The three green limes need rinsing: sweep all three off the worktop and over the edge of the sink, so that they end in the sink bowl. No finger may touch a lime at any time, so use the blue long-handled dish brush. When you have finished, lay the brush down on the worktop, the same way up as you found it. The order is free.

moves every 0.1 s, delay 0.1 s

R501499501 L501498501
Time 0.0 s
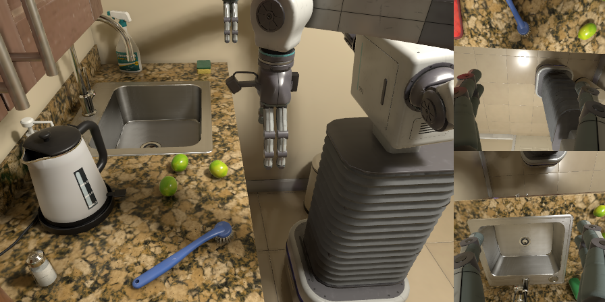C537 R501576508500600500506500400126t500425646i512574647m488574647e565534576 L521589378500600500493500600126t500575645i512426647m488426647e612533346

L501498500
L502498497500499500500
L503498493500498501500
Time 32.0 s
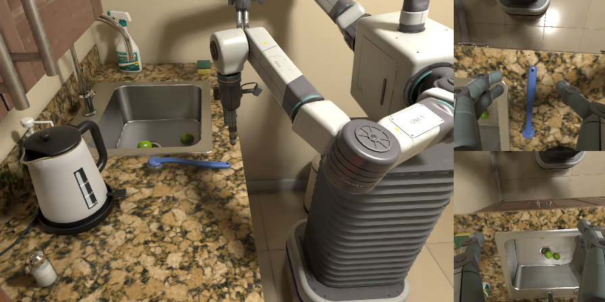C537 R512591546500600500507500400126t500425646i512574647m488574647e582553606 L504622437505600506507506400074t500546645i512455647m488455647e560586359

hold
hold
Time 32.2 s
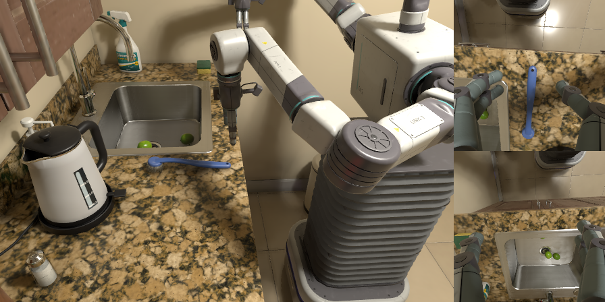C537 R512591546500600500507500400126t500425646i512574647m488574647e582553606 L504623437505600506507506400074t500546645i512455647m488455647e560586359

hold
hold
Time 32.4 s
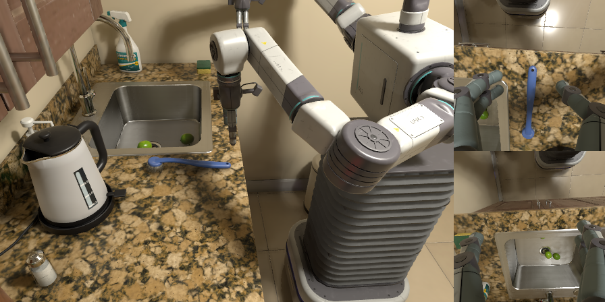C537 R512591546500600500507500400126t500425646i512574647m488574647e582553606 L504623437505600506507506400074t500546645i512455647m488455647e560586359

hold
hold
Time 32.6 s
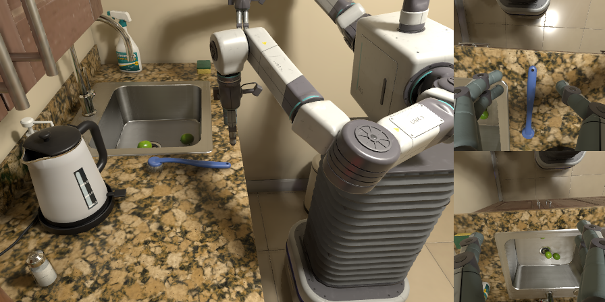C537 R512591546500600500507500400126t500425646i512574647m488574647e582553606 L504623437505600506507506400074t500546645i512455647m488455647e560586359

done
